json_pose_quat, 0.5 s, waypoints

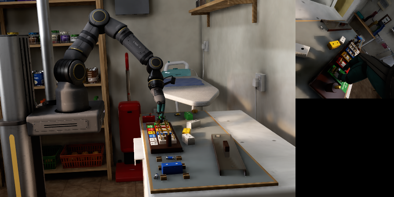R 420 -67 68, 0 8 -100, -1 -100 -8, 1, tips 13 30 105, 13 51 105, 5 37 54. Base. Camera 304 -1425 399, 5 98 -18, 100 -6 -4
{"arm": {"position": [0.420, -0.067, 0.068], "rotation": [0.042, -0.999, 0.004, -0.001], "gripper": 0.001, "thumb": [0.013, 0.030, 0.105], "index": [0.013, 0.051, 0.105], "middle": [0.005, 0.037, 0.054]}, "base": [0.000, 0.000, 0.000]}

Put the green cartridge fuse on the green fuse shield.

{"arm": {"position": [0.420, -0.068, 0.055], "thumb": [0.014, 0.047, 0.098], "index": [0.016, 0.035, 0.099], "middle": [0.005, 0.037, 0.053]}}
